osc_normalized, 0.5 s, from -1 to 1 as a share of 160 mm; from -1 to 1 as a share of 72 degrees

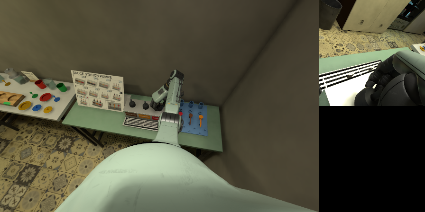R 629 -88 147, 0 0 -100, -26 96 0, 39, tips 20 28 149, 31 87 150, 8 86 150, -13 52 67. Base. Head -8 56. Camera 100 -10 945, 55 -8 -83, -14 -99 0

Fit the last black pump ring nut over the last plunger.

[-0.005, 0.005, -0.003, 0.003, -0.001, -0.636, 0.58, -0.002, 0.002, -0.001, 0.000, 0.000, 0.000, 0.001, 0.007, 0.001, 0.000, 0.000, 0.000, 0.000, 0.000, 0.000, 0.000, 0.000]
